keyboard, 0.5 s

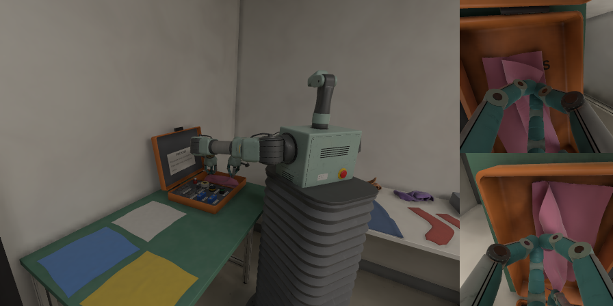R 38 545 1322, -9 97 21, -84 4 -53, 0, tips 0 -5 148, 9 6 147, -6 4 148. L -109 542 1356, 2 91 42, 3 -42 91, 0, tips 0 4 147, 8 -3 148, -7 -4 149. Base. Camera 622, 1 28 96, 100 -4 0

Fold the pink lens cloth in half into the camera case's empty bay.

R> d1 z3 L> d1 f1 w1 z6
